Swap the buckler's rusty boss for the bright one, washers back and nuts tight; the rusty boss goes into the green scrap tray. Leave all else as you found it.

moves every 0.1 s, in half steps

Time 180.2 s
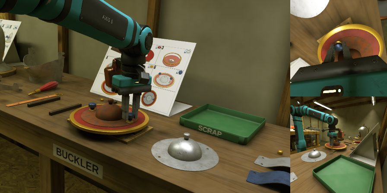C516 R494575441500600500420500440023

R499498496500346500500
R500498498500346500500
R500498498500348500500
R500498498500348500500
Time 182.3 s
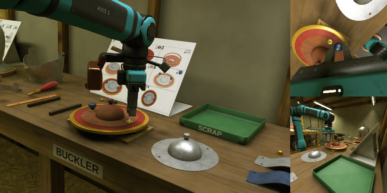C516 R496568431500600500512500401023

R509524418500630500500
R511530418500632500500
R509538418500632500500
R509546420500628500500
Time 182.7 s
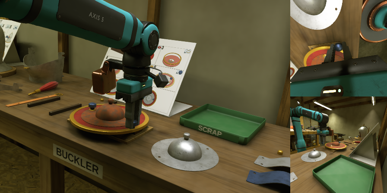C516 R497573418499600500444500417023

R506556430500610498500
R505562447500586498500
R501556465500554498500
R499542482
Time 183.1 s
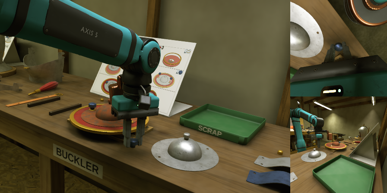C516 R498581410500600500411500454023

R499524492500510500500
hold
hold
hold
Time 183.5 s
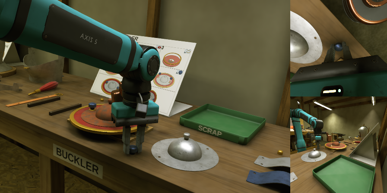C516 R498585408500600500408500461023

R498500498500500500512
hold
hold
hold
R500494500
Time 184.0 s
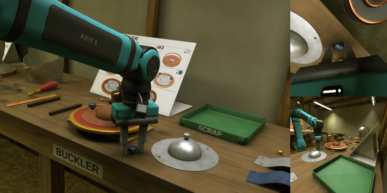C516 R498586408500600500408500461035

R500482500
R499464506500504500500
R495446525500514500500
R493432549500528500500
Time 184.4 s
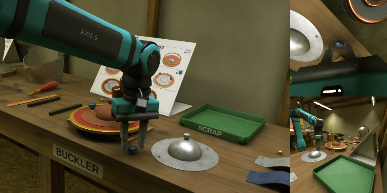C516 R498581409500600500407500463035

R490430576500540500500
R487430595500550500500
R485436607500558500500
R484440613500560500500
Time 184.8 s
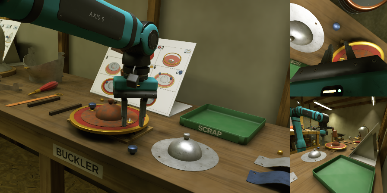C516 R497571423500600500401500486035

R485456607500558500500
R485472597502552500500
R489498568502538500500
R493516539
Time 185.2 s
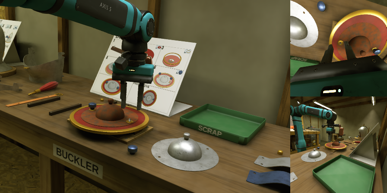C516 R495566439500600499401500516035

R496520517
hold
R500504500500502500500
R500500498
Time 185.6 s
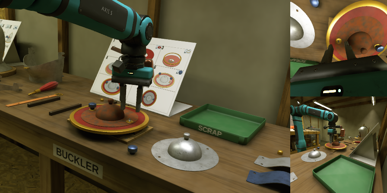C516 R494568441500600500402500520035

hold
hold
R500512498502498500500
R500528498
